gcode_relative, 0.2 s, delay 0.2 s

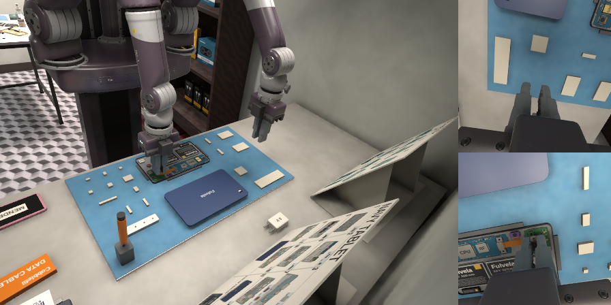R 401 -69 45, 0 -1 -100, -1 -100 1, 8. L 514 201 135, 0 0 -100, -100 1 0, 14. Base. Camera 932 -361 578, -55 58 -60, 64 75 14

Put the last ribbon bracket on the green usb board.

T1 G91 G1 X-0.2 Y-0.2 Z-0.9 A0.0 B0.0 C0.0 S5.6
T2 G91 G1 X0.2 Y-0.3 Z0.0
